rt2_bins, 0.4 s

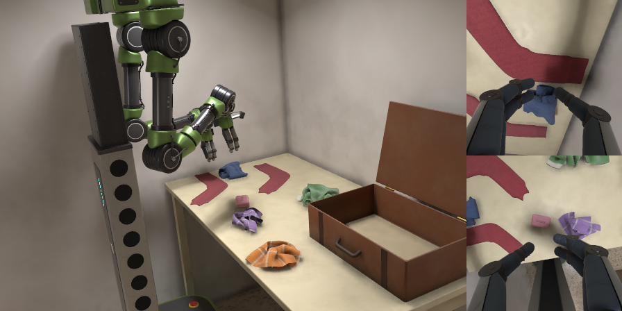R 343 -57 271, 17 0 -99, -11 -99 -2, 30, tips 0 -24 145, 12 23 146, -12 23 146. L 371 295 127, 5 0 -100, -5 100 0, 31, tips 0 24 145, 12 -23 146, -12 -23 146. Base. Camera -359 -1692 815, 38 87 -31, 90 -42 -9

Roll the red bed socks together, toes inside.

0 113 168 110 120 129 176 194 128 128 128 128 128 128 128 128 128 127 141 136 128 127 128 195 128 130 129 128 127 129 128 127 129 128 128 128
